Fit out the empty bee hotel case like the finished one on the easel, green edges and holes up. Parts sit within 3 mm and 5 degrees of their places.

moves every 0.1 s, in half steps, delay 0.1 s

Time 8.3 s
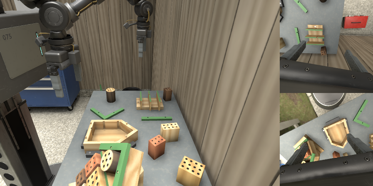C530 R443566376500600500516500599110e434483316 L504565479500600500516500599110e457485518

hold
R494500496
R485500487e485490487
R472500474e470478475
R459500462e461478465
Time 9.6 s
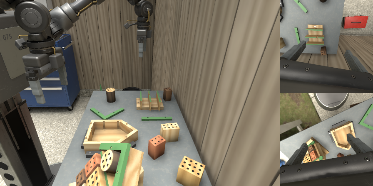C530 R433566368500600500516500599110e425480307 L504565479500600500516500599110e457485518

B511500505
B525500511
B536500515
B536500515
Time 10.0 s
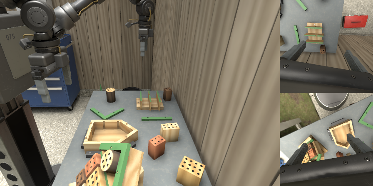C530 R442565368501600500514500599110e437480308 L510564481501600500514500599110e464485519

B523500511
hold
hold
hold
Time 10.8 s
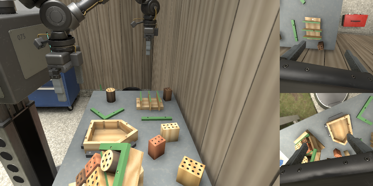C530 R449566369500600500512500599110e445480308 L515565483500600500512500599110e467485520

hold
hold
hold
hold
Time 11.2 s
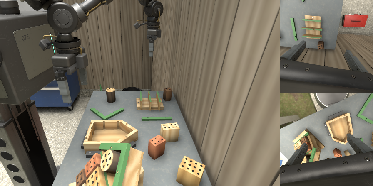C530 R450566369500600500512500599110e445480308 L516565483500600500512500599110e468485520

R514494497500514500485 L507520493500512500460
R527486494502532500500 L505542484500526502460
R539482489502560500500 L498570472500548500460
R548486484504582498500e481488488 L491588461500568500460
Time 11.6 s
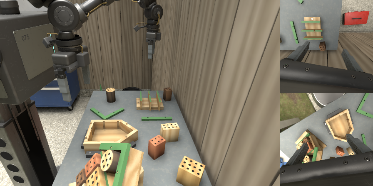C530 R454563368500600501532499595095e444480307 L516572480500600500528500596077e470488519

R558492481504598498500e483488491 L492604451500586500460
R564498479506604499500e491500489 L494610447500594500467e545562472
R568504480506606501500e505516488 L497610444500598500500e546578474
R568510480506604501500e511520491 L497604446498596500500e543576469
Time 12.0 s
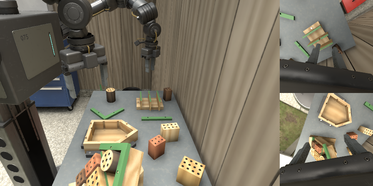C530 R464562365502600503580497560095e442479305 L515590472500600501573500569030e476495515

R564510481506604501500e510518495 L494598447498594500500
R562512481508604501500e506506501 L492590453498586500500
R562514481508604503500e508508501 L493574463500564498500e525550468
R564516481508604503500e514516499 L498554478500538498500e517550487
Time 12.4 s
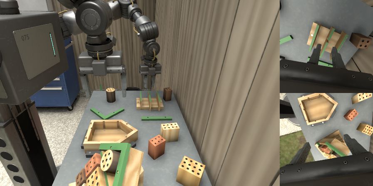C530 R477565361503600506600497494095e444482304 L514609462499600500599501514030e484508508

R566520481508604505500e520530498 L501530492500516498500
R566520483508604505500e522532498
R564522481510606505500e522534498 L500500502500500500500
R562524479510604505500e522534498
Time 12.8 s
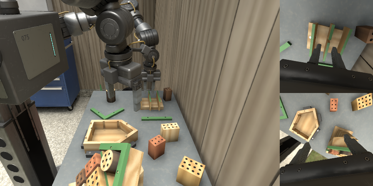C530 R490569357504600508571503430095e447487304 L514615460500600500600500503030e486515506

R562526479510604505500
R564528481509604507500
R566530481511604509500 L500500500
R564532481511602509500
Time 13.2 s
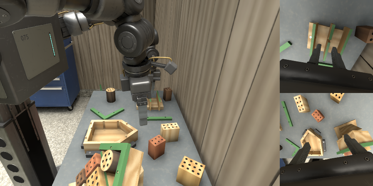C530 R502574353507599511507510401095e452494304 L514614460500600500600500503030e486515506

R564534481511602509500e523532512
R564536481511604509500e523524518
R564538481513604509500e525532518
R564540481513602511500
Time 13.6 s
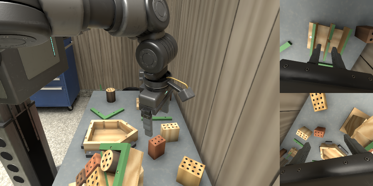C530 R517582349509599514434516427095e458502308 L514614460500600500600500503030e486515506

R564546481513602511500
R566550481513604513500
R564554481515604513500
R564558481515602513500
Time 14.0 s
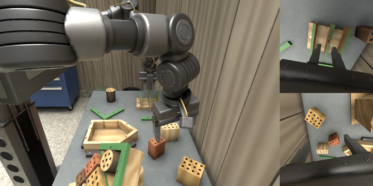C530 R529591346510598517401512488095e465514313 L514614460500600500600500503030e486515506

R562568479515600513500
R560574483513594513500
R543570488509570511500
R527556494506542504500
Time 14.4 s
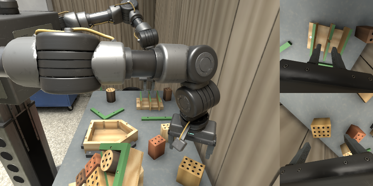C530 R540603342511598518410502544095e470525321 L514614460500600500600500503030e486515506

R510532497502518500500
hold
hold
hold
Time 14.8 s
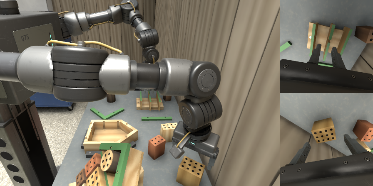C530 R542609342513597518417500555095e472531326 L514614460500600500600500503030e486515506

hold
hold
hold
R502498500
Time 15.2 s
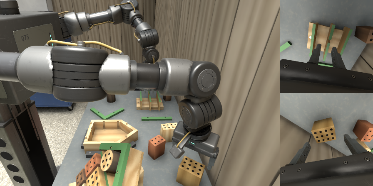C530 R542609342513597518416501555095e472531325 L514615460500600500600500503030e486515506

hold
hold
R500500500
hold
hold
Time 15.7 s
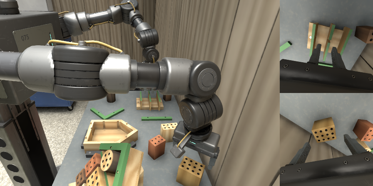C530 R542609342513597518416501555095e472531326 L514614460500600500600500503030e486515506

L502504500
L506510501
L508514501500498500500
L506516499
L502526498
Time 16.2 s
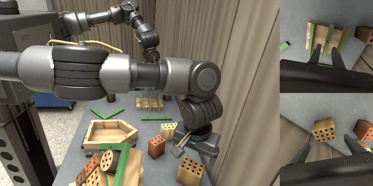C530 R542609342513597518416501555095e472531326 L515616460500600500600500504030e486516505

L500536498
L500542500
L502542502
L500532502
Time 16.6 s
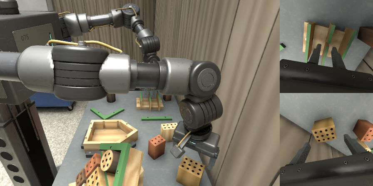C530 R542609342513597518416501555095e472531326 L515623460500600500600500504030e488521504

L500520500498500500470
L500508498
hold
hold
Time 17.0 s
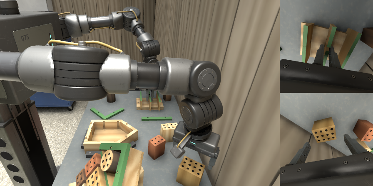C530 R542609342513597518416501555095e472531326 L515627460500600500600500504008e488524504

hold
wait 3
L500482500
L498458500
L493424491
